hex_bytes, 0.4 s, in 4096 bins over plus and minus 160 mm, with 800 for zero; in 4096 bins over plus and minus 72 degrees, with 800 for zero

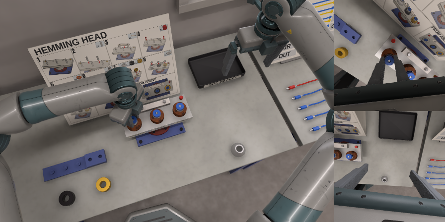R 250 652 417, 0 100 0, 97 0 24, 128. L -116 811 298, -1 100 -1, 40 1 91, 26. Base. Camera 959, 0 93 38, 100 0 0

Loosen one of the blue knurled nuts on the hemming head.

8008008008008008000008078017DC8048015F3D6A800800800
